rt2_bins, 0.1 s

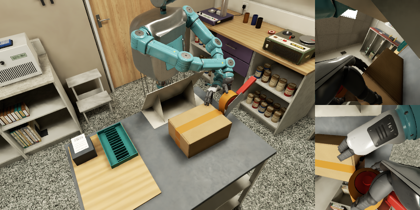R 599 -125 191, 53 -85 -2, 12 10 -99, 96, tips 17 -9 123, 19 110 120, 1 109 126. L 499 -146 108, 25 -68 -68, -7 69 -72, 85, tips 15 3 124, 21 -98 125, 4 -97 125. Base. Camera 891 -981 972, -51 51 -69, 75 66 -7

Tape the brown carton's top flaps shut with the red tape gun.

0 128 128 128 128 128 128 20 127 128 128 128 128 128 129 127 127 128 128 128 128 128 128 70 128 128 128 128 129 128 128 128 128 128 128 128
